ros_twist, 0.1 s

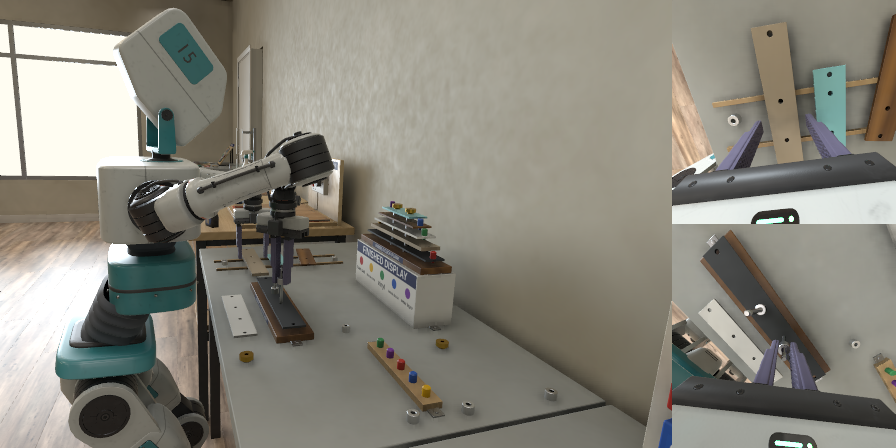R 344 -103 103, 0 -1 -100, 64 -77 0, 21. L 390 376 38, 1 0 -100, 100 -9 1, 79. Base. Camera -3 -1174 477, 41 89 -20, 91 -41 4

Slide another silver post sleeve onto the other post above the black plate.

right_twist: {linear: {x: -0.001, y: -0.001, z: -0.162}, angular: {x: 0.00, y: 0.00, z: 0.00}}
right_gripper: {position: 0.000}
left_twist: {linear: {x: -0.002, y: -0.001, z: -0.043}, angular: {x: 0.00, y: 0.00, z: 0.00}}
left_gripper: {position: 0.079}
cmd_vel: {linear: {x: 0.000, y: 0.000}, angular: {z: 0.00}}
